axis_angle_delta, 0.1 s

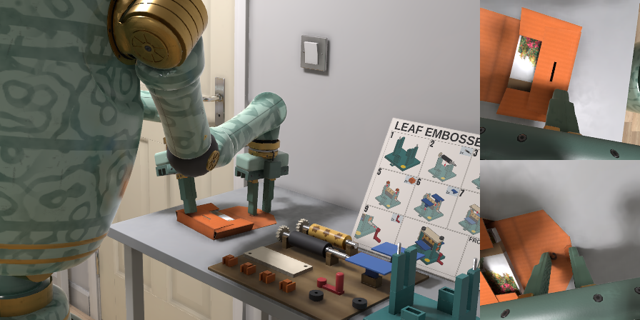R 561 -185 15, -4 3 -100, 89 -46 -5, 28. L 439 -82 37, -21 -28 -94, -89 44 7, 0. Camera -857 -823 558, 87 42 -27, 44 -90 1

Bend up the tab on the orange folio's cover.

right position: 0.6 -0.6 1.0; rotation: 0.61 -0.66 0.44 5.7; gripper: 0.0
left position: 0.0 0.0 -0.3; rotation: 0.85 0.50 0.16 0.2; gripper: 0.0
